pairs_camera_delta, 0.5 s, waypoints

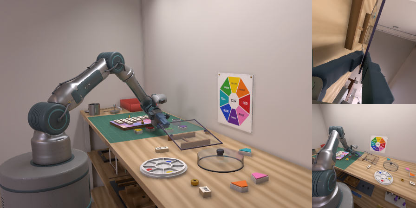R 50 103 1445, 38 37 -85, 6 -93 -37, 4. Base. Camera 414, -3 -99 -16

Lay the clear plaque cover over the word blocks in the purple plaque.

position x=-2 y=-36 z=-5 rotation rx=-0.4 ry=-2.1 rz=-1.2 grip=-3 | base forward=+0 left=+0 turn_left=+0.0
